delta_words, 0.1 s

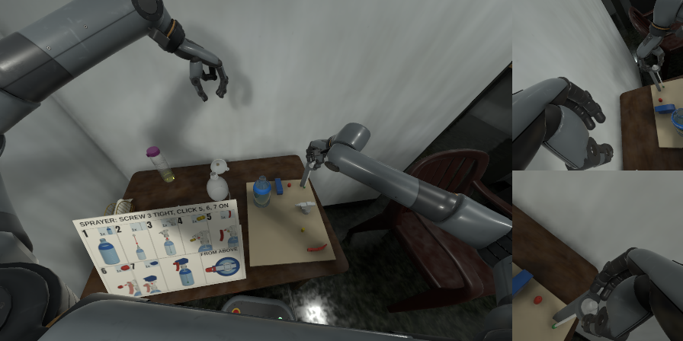R 227 487 471, 0 100 -1, -15 0 99, 30, tips 17 24 124, 26 70 125, 6 70 125, -13 40 67. L -125 221 488, 1 100 1, -83 1 -56, 30, tips 16 -24 123, 26 -69 124, 6 -70 124, -13 -40 66. Base. Head 6 49. Camera 679, 0 75 66, 100 0 0

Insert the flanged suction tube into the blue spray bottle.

R down 1 close 1t500500500i500500501m500500501r500500500 L right 0 open 1t500500500i500500500m500500500r500500500 B500500500 E500500
